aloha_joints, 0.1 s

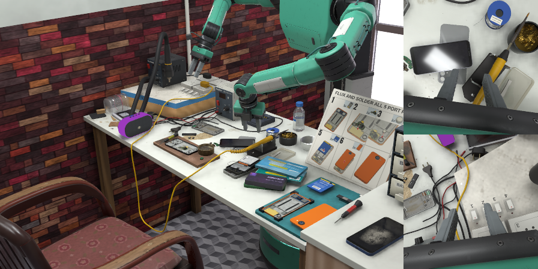R joints 51 84 -76 133 -137 55 58, 466 -374 187, 50 4 -86, 8 -100 -1, 45. L joints 77 39 -108 106 -86 61 -76, 456 120 92, -26 -24 -93, -66 75 0, 42. Torso joints 732. Base. Camera 1414 1669 872, -39 -83 -40, -89 45 -4
[1.339, 0.684, -1.881, 1.843, -1.509, 1.070, -1.333, 0.39, 0.885, 1.465, -1.332, 2.313, -2.390, 0.963, 1.016, 0.41, 0.732, 0.000, 0.000, 0.000]

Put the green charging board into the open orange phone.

[1.334, 0.681, -1.869, 1.827, -1.521, 1.025, -1.191, 0.39, 0.884, 1.465, -1.333, 2.313, -2.390, 0.962, 1.016, 0.41, 0.732, 0.000, 0.000, 0.000]
